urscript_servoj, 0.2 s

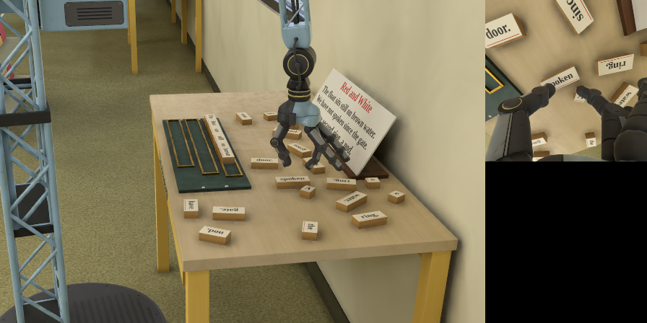R joints 21 64 -2 107 10 7 11, 605 -227 79, 3 -2 -100, 74 -67 4, 39, tips 0 -32 176, 30 124 157, 0 30 178, -30 122 160. Torso joints 786. Base. Camera -131 -1734 754, 33 87 -38, 94 -35 2
servoj([0.3596, 1.1185, -0.0346, 1.8726, 0.1729, 0.1139, 0.1869])
rq_move(190)
set_thumb([0.000, -0.032, 0.176])
set_index([0.030, 0.124, 0.157])
set_middle([0.000, 0.030, 0.178])
set_ring([-0.030, 0.122, 0.160])
set_torso([0.786])
set_base([0.000, 0.000, 0.0000])

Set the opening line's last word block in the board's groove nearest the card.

servoj([0.4001, 1.1649, -0.0700, 1.7168, 0.2192, 0.2289, 0.2415])
rq_move(189)
set_index([0.030, 0.124, 0.158])
set_ring([-0.030, 0.125, 0.158])
set_base([0.000, 0.000, 0.0002])
